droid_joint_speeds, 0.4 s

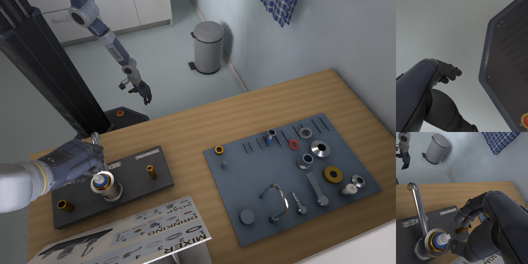R joints 68 81 -78 73 117 -93 -79, 458 -335 1019, -1 5 -100, 6 100 5, 29, tips 15 25 125, 24 69 126, 7 68 126, -10 40 66, -21 39 59. L joints -12 -19 14 38 23 -12 -23, 82 239 436, -49 0 -87, -87 0 49, 96, tips 15 12 123, 21 -106 124, 4 -106 125, -13 -107 122, -28 -104 102. Torso joints 604. Base. Camera 765 -400 1505, -21 46 -86, 91 41 0

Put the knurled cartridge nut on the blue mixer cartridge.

[0.00, 0.00, 0.00, 0.01, 0.00, 0.01, 0.01, 0.70, 0.000, 0.000, 0.000, 0.000, 0.000, 0.000, 0.000, 0.000, 0.000, 0.000, 0.000, 0.000, 0.000, 0.000, 0.000, -0.02, 0.00, 0.01, 0.00, 0.02, 0.00, -0.01, 0.00, 0.000, 0.000, 0.000, 0.000, 0.000, 0.000, 0.000, 0.000, 0.000, 0.000, 0.000, 0.000, 0.000, 0.000, 0.000, 0.000, 0.062, 0.065, 0.000]
